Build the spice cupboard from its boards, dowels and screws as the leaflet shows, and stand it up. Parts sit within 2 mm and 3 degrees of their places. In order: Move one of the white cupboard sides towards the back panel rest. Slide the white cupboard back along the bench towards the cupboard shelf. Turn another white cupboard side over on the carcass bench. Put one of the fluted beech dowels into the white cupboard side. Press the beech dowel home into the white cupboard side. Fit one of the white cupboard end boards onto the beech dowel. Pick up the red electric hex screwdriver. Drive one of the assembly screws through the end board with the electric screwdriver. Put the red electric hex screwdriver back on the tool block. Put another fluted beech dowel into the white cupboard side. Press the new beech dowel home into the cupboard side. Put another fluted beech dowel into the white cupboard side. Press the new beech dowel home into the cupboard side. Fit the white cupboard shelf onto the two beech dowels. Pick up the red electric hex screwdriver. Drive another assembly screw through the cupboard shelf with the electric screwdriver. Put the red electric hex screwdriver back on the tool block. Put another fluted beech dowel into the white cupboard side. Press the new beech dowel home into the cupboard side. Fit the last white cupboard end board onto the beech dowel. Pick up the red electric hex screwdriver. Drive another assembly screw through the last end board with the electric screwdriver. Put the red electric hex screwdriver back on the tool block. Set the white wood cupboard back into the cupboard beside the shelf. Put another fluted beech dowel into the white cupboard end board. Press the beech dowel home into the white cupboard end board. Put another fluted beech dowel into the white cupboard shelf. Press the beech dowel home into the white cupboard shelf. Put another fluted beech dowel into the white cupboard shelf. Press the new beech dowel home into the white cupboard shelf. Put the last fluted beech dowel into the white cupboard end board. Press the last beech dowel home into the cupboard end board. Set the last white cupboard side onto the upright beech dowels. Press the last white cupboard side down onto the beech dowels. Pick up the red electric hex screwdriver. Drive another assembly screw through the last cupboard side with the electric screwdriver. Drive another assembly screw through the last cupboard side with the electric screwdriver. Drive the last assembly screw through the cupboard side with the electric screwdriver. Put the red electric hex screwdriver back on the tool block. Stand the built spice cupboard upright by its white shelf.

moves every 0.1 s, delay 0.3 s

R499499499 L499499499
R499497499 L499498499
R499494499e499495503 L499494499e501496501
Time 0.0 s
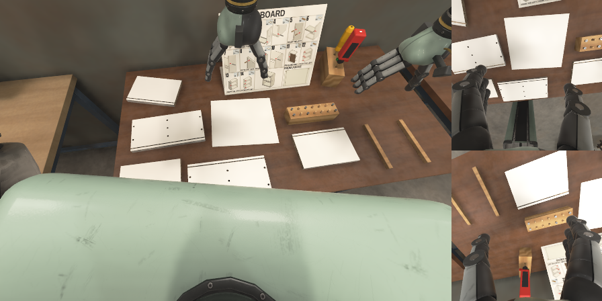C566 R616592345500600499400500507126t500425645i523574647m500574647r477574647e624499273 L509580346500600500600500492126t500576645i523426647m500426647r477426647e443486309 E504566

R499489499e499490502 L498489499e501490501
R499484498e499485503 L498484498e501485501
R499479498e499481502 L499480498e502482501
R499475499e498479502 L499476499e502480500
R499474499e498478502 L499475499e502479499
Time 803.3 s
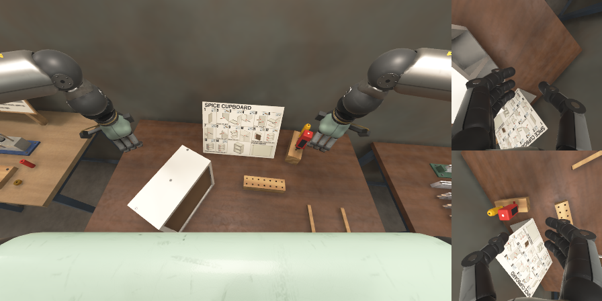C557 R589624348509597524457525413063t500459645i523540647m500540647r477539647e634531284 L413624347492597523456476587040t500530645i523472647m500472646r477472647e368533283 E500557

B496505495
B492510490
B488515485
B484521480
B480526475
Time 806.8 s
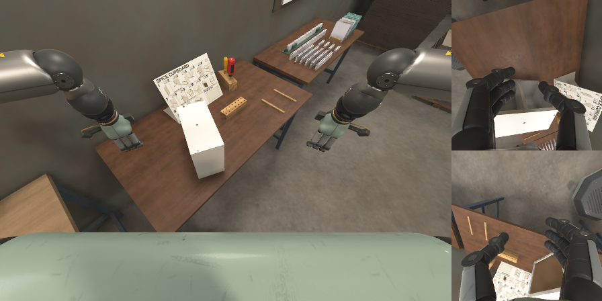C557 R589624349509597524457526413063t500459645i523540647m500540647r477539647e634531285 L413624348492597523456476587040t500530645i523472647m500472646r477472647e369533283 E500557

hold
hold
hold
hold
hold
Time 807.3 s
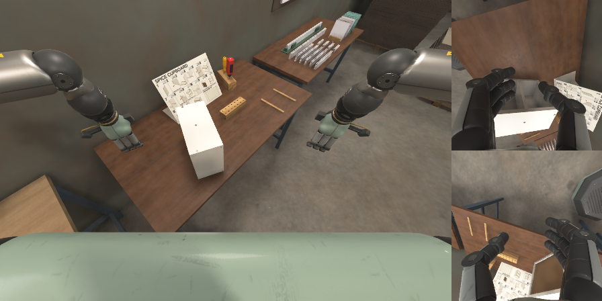C558 R589624348509597524457525413063t500459645i523540647m500540647r477539647e633531284 L413624347492597522456476587040t500530645i523472647m500472646r477472647e368533282 E500557

hold
hold
R500500498 L500501498
R500505498e499506502 L500505498e501506502
R500512499e499513502 L500511498e501513502
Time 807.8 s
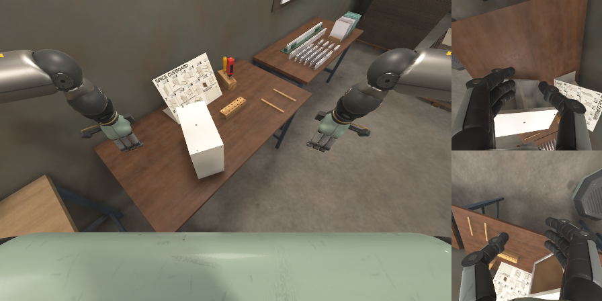C558 R589624348509597524457525413063t500459645i523540647m500540647r477539647e633531284 L413624347492597522456476587040t500530645i523472647m500472646r477472647e368533282 E500557

R500518499e499518502 L500518499e501518502
R500522500e499520503 L500523500e501520503
R500520499e499518502 L500520499e501518502
R500518499e499518502 L500518499e501518501
R500519498e499520502 L500518498e501520502
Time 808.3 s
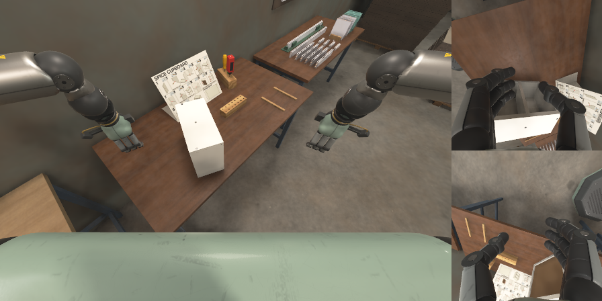C557 R589625348509597524457525413063t500459645i523540647m500540647r477539647e634530284 L413625347492597522456476587040t500530645i523472647m500472646r477472647e368533283 E500557

R500516498e499518501 L500516498e501518501
R500517499e499519501 L500518499e501519501
R500520499e499521502 L500520499e501521502
R500520499e499520502 L500520499e501520502
R500519499e499519502 L500519499e501519502
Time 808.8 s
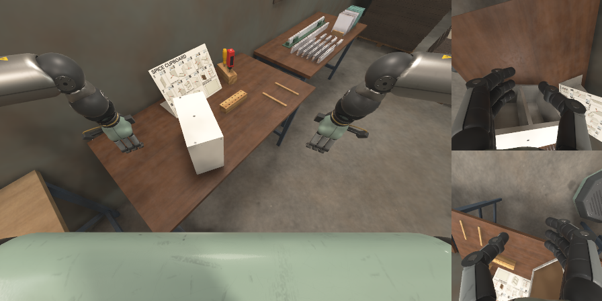C557 R589626348509597524457525413063t500459645i523540647m500540647r477539647e634530284 L413625347492597523456476587040t500530645i523472647m500472646r477472647e368533283 E500557

R500517499e499518502 L500517499e501518501
R500517499e499518502 L500517499e501518501
R500518499e499519502 L500518499e501519501
R500519499e499520502 L500519499e501520502
R500517499e499519501 L500518499e501519501
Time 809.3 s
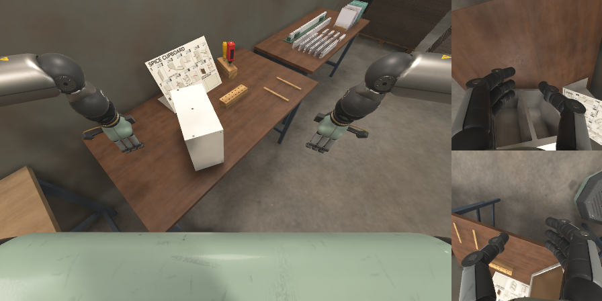C558 R589626348509597524457525413063t500459645i523540647m500540647r477539647e634530284 L413625347492597523456476587040t500530645i523472647m500472646r477472647e368533283 E500557

R500514499e499518500 L500514499e501518500
R500508499e499512500 L500507499e500511500
Le501503501
R500499498
hold
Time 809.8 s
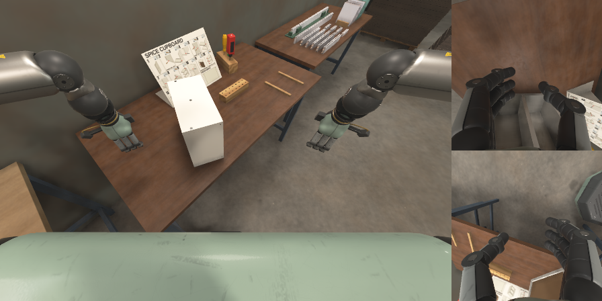C558 R589624348509597524457525413063t500459645i523540647m500540647r477539647e633530284 L413624347492597522456476587040t500530645i523472647m500472646r477472647e368532283 E500557

R500500499
hold
L502501501501501497500
L506504504503502490500
L510506509506503482500
L513508514508504475500
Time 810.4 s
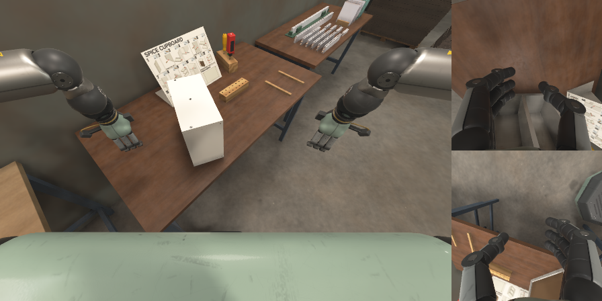C558 R589624348509597524457525413063t500459645i523540647m500540647r477539647e634530284 L413623347492597522456476587040t500530645i523472647m500472646r477472647e368533283 E500557

L515510517509505470500
L517511518510505468500
L517511519511505468500
L517510520510506469500
L517510520510506469500
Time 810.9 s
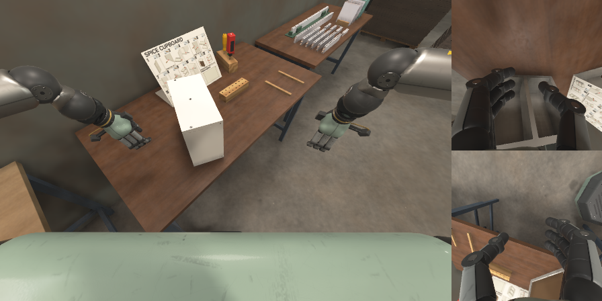C557 R589624348509597524457525413063t500459645i523540647m500540647r477539647e634531284 L421628355533588533454485588040t500530645i523472647m500472646r477472647e360545268 E500557

L518511520510506468500
L518512519509506469500
L518511518509506470500e519538534
L516510515508505474500e523546531
L513508509506505480500e523546523
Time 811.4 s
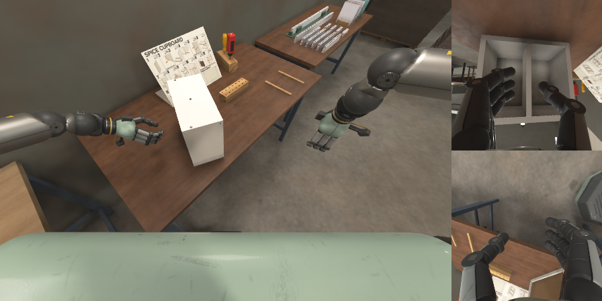C557 R589624348509597524457525413063t500459645i523540647m500540647r477539647e634531284 L431632366575554539457494590040t500530645i523472647m500472646r477472647e361553271 E500557

L510505504504503486500e518537513
L505502501
L502500499
hold
hold
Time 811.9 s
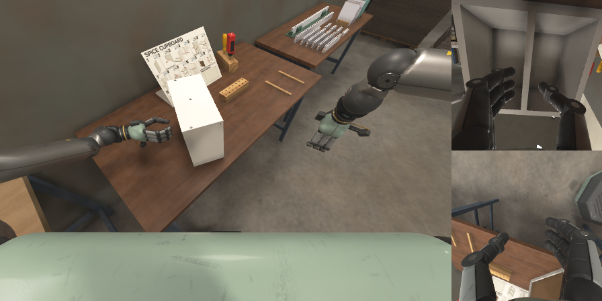C558 R589624348509597524457525413063t500459645i523540647m500540647r477539647e634531284 L438636373593514534465500594040t500530645i523472647m500472646r477472647e371574283 E500557

hold
hold
L500499500
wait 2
L508499502
L516500505501501499500
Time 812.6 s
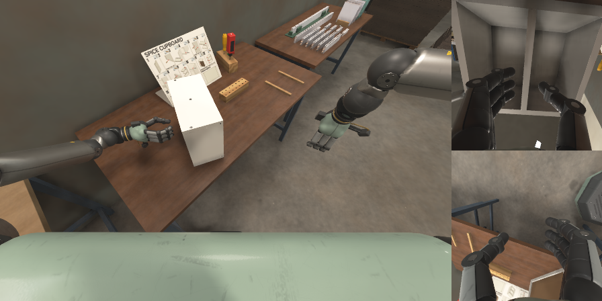C558 R589624348509597524457525413063t500459645i523540647m500540647r477539647e634531284 L438637373593512535465500594040t500530645i523472647m500472646r477472647e371575284 E500557

L521500506
L522501507
L525501508
L527502508
L528502508
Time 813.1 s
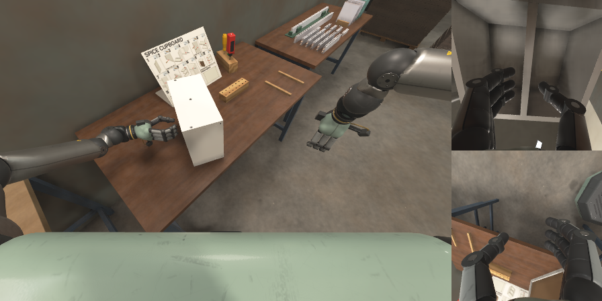C558 R589624348509597524457525413063t500459645i523540647m500540647r477539647e634531284 L444637375593511534466500594040t500530645i523472647m500472646r477472647e374577286 E500557

L529502509
L528502510
L527502509
L523502507
L516501505
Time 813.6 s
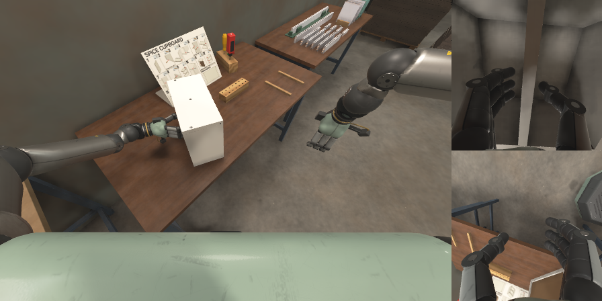C558 R589624348509597524457525413063t500459645i523540647m500540647r477539647e634531284 L459638381594511534466500594040t500530645i523472647m500472646r477472647e380579293 E500557

L507500502
hold
L500499498
hold
Lt500498500i500503500m500501501r500502500
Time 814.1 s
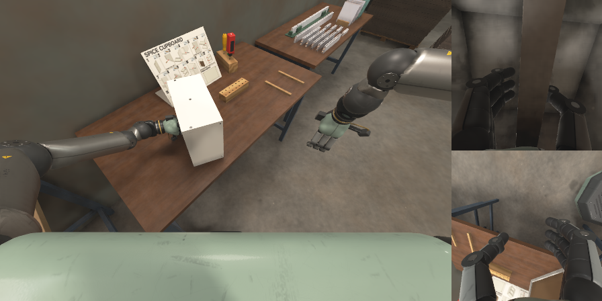C558 R589624348509597524457525413063t500459645i523540647m500540647r477539647e633531284 L469639384593511534466500594040t500530645i523472647m500472646r477472647e385582297 E500557

Lt500495500i500506500m500504501r500505500
Lm500505500r500505500
Lt500495500i500506500m500506500r500505500
Lt500495500i500506500m500506500r500505500
Lt500495500i500506500m500506500r500505500
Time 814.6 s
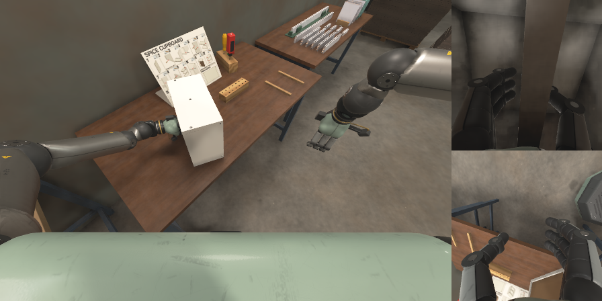C558 R589624348509597524457525413063t500459645i523540647m500540647r477539647e633531284 L469639384593511534466500594036t500527645i523475647m500474647r477475647e385582297 E500557

Lt500495500i500506500m500506500r500505500
Lt500495500i500506500m500506500r500505500
Lt500495500i500506500m500506500r500505500
Lt500495500i500506500m500506500r500505500
Lt500495500i500506500m500506500r500505500
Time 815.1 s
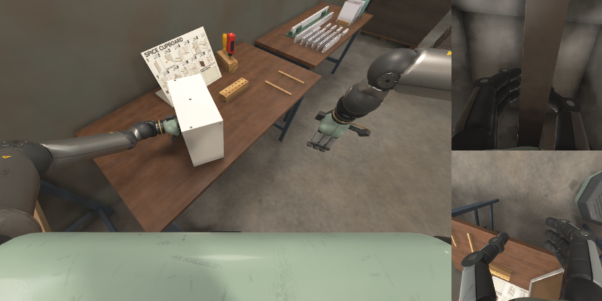C558 R589624348509597524457525413063t500459645i523540647m500540647r477539647e633531284 L469639384593511534466500594021t500521645i523484647m500482647r477482647e385582297 E500557

Lt500500499i500501499m500502499r500505500
Lm500501499r500503500
Lt500483493i500511496m500510496r500508497
Lt500468484i500519492m500518493r500515493
Lt500459473i500525488m500524488r500522488
Lt500461474
Li500525488
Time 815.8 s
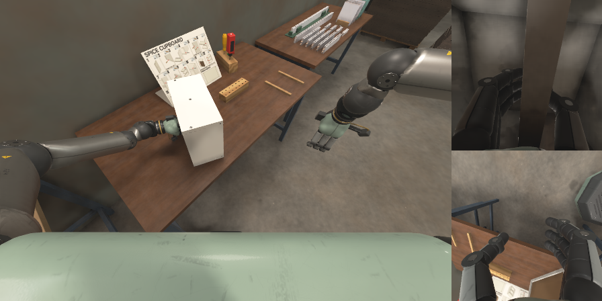C558 R589624348509597524457525413063t500459645i523540647m500540647r477539647e633531284 L469639384593511534466500594013t500518645i523488647m500488647r477488647e385582297 E500557

hold
hold
hold
L499499499
L498499498
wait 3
L498492498
L498486499
L499481499e496488502
L500476500
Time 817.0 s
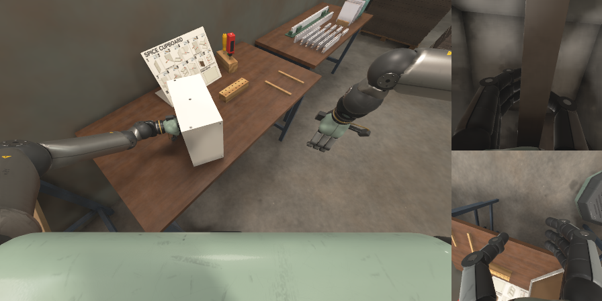C558 R589624348509597524457525413063t500459645i523540647m500540647r477539647e633531284 L469639384593512534466500594009t500515644i523489647m500489647r477488646e384581297 E500557

L501479500
L501484498
hold
hold
hold
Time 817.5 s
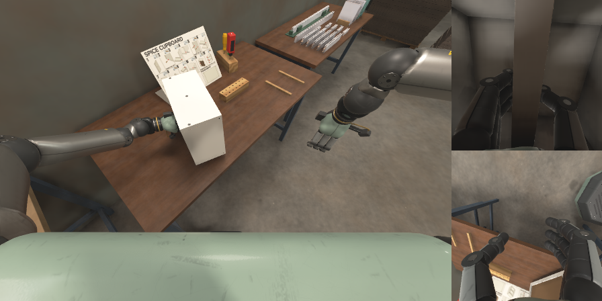C558 R589624348509597524457525413063t500459645i523540647m500540647r477539647e634530283 L468635383593512534466500594009t500515644i523488648m500488647r477488646e382577296 E500557

hold
hold
L501484499495500498500
L500474499489500496500
L500467500486500494500
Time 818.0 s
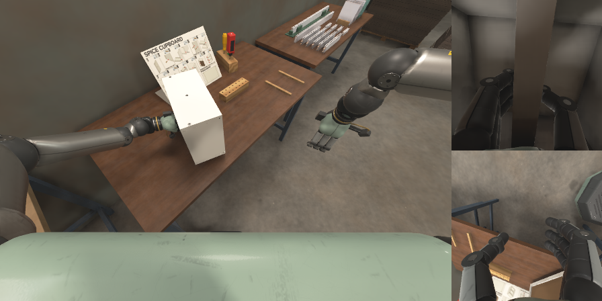C558 R589624348509597524457525413063t500459645i523540647m500540647r477539647e634530283 L469634383593511534466500594009t500515644i523488648m500488647r477488646e382577296 E500557

L499469499484500494500
L500472499483500494500
L500475499484500494500
L500479499484500494500
L500481499484500494500
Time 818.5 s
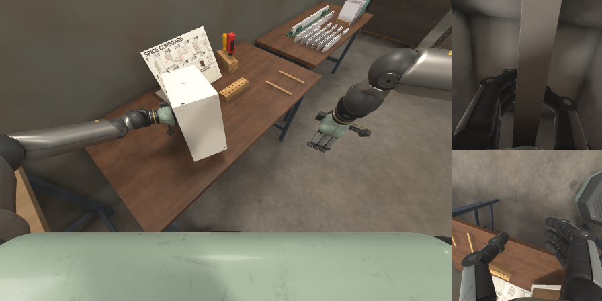C558 R589624348509597524457525413063t500459645i523540647m500540647r477539647e634530283 L468623383594511531467525591009t500515644i523489648m500488647r477488646e379572294 E500557

L500484499484500494500
L500486499484500493500
L500488499484500493500
L500489499483500494500
L501491499483500494500
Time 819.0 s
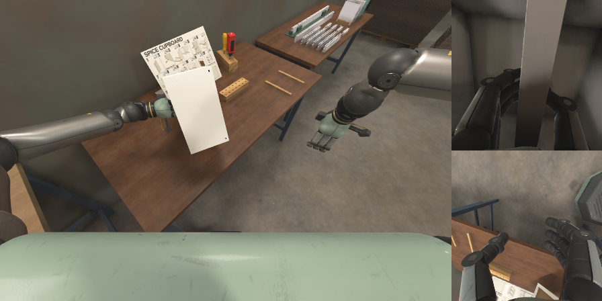C558 R589624348509597524457525413063t500459645i523540647m500540647r477539647e634530283 L468616383596509527472556578009t500516644i523489647m500489647r477488646e377571293 E500557

L500493499484500494500
L500496499484500494500
L500498499484500494500
L501500499484500494500
L501502498484500494500
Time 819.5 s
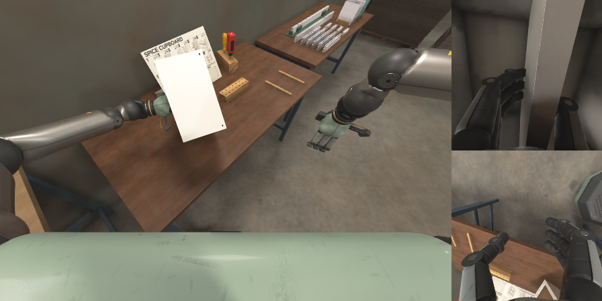C558 R589624348509597524457525413063t500459645i523540647m500540647r477539647e634530283 L468614384597507525480581555009t500518645i523491647m500491646r477490645e378573293 E500557

L501505498484500494500
L501507498485500494500
L501511498485500494500
L501513498486500495500
L500512499488500496500
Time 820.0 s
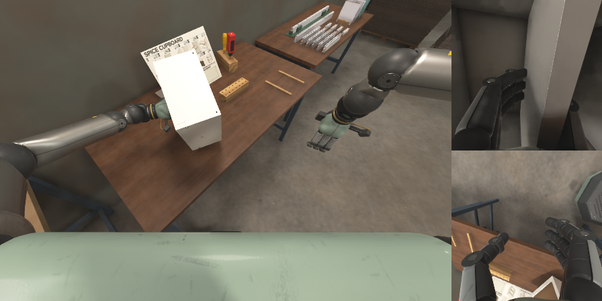C558 R589624348509597524457525413063t500459645i523540647m500540647r477539647e634530283 L468619384597503523491596527010t500519645i523493646m500492645r477492645e380579293 E500557

L501509499490500496500
L500503498494500498500
L501497498
L500493499500499500500
L500494498
